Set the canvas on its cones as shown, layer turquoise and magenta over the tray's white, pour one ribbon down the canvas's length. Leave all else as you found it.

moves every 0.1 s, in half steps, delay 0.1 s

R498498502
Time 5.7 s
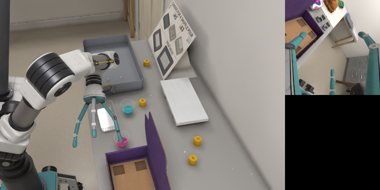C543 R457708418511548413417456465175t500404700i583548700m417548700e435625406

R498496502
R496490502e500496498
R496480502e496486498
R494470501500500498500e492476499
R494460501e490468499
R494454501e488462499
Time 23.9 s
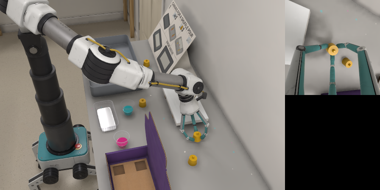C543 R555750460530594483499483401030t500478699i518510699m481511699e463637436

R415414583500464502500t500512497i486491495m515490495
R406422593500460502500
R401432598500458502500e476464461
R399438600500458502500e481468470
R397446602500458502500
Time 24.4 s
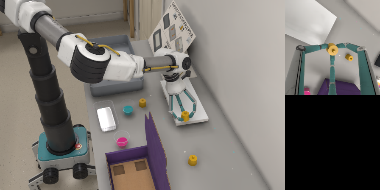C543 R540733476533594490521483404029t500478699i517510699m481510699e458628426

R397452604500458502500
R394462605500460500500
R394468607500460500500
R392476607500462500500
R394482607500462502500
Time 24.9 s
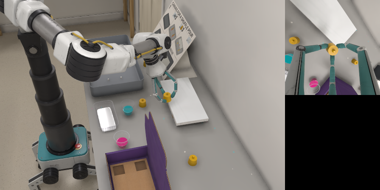C543 R519724498534594500549482414029t500478699i517510699m482511699e457625424

R392490609500462502500e522506524
R394494609500462502500
R392498609500462500500
R392502609500462500500t500512496i488490495m513489495
R392510607500462500500
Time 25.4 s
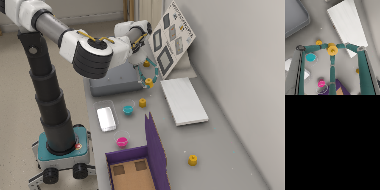C543 R502723517533594508567482428029t500478699i517510699m482511699e461626429

R394516607500460502500
R396526606500460502500
R398532606502460500500e534538576
R397542604502460500500
R399548602502458500500
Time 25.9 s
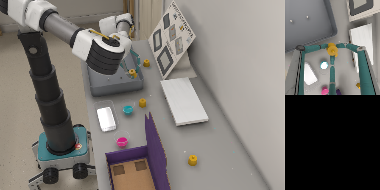C543 R482727538530594516583483447029t500478699i517509699m482510699e469633442

R403558600500458500500
R405564597500458500500
R410570593500460500500
R414572587500462500500i488491496m513488495
R426564575502466500500
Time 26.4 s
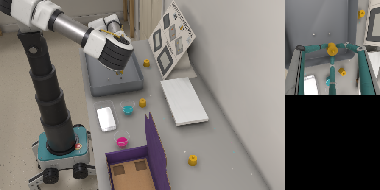C543 R462739559524594524595483474029t500478699i517509699m482510699e474646464

R439552562502472500500
R459536542502480500500
R475520524
hold
hold
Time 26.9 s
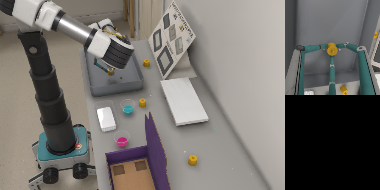C543 R453748569520594528598483489029t500477699i517509699m481509699e473651472

hold
Ri490491497
hold
hold
hold
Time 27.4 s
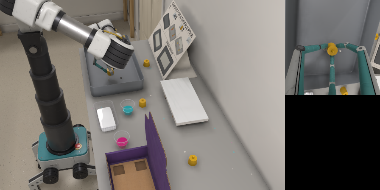C543 R452748569519594528598483489029t500477699i517509699m482509699e473651472

R498500500
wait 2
R493510491490500503500
R488518485483500508500
R484524482479500510500
R484522484481500510500
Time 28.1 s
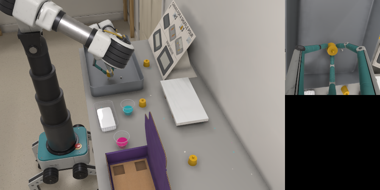C543 R452750567517596524598485490029t500477699i517509699m482509699e473651473

R487514489485500506500
hold
hold
hold
hold
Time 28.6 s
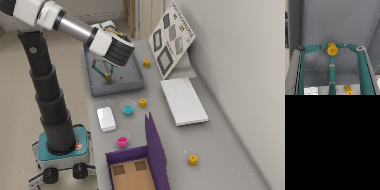C543 R450753564514598516599488491029t500477699i517509699m482509699e474652476

R498500502
R498504502502500502500
R498508504
R498512502
R496514502
R496514502
R498514502
